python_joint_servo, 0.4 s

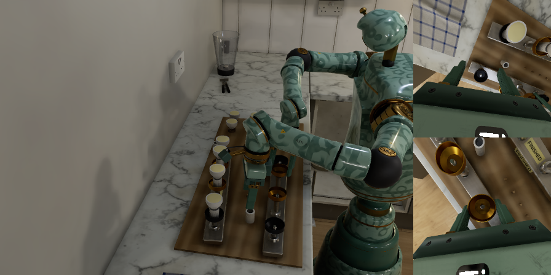R joints 108 -17 -103 81 114 -69 48, 374 222 1030, 12 30 -95, 93 -36 0, 56. L joints 127 76 -112 95 132 -114 66, 450 486 1116, 10 2 -99, 20 -98 0, 72. Torso joints 358. Base. Camera 373 1375 1821, 18 -84 -51, -98 -20 -1
right.servo_j([1.879, -0.296, -1.798, 1.406, 1.987, -1.212, 0.845])
right.gripper.move(0.056)
left.servo_j([2.216, 1.332, -1.949, 1.653, 2.304, -1.982, 1.158])
left.gripper.move(0.072)
torso.move(0.358)
base.move(0.000, 0.000, 0.000)

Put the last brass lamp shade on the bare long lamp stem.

right.servo_j([1.865, -0.303, -1.814, 1.405, 1.964, -1.201, 0.851])
right.gripper.move(0.051)
